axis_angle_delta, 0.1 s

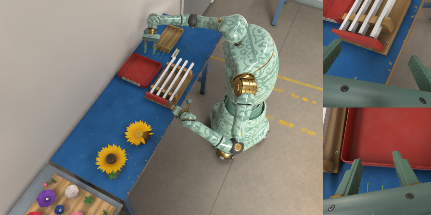R 660 -239 101, 17 63 -75, 97 -25 0, 50. L 493 224 112, 25 -81 -54, -80 14 -58, 110. Base. Camera 544 1216 1621, 2 -55 -84, -100 2 -4

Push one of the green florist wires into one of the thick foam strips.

right position: 0.0 0.1 0.0
left position: 0.0 0.0 0.0; rotation: -0.84 -0.53 0.08 0.2
base: -3.1 -4.4 -2.5
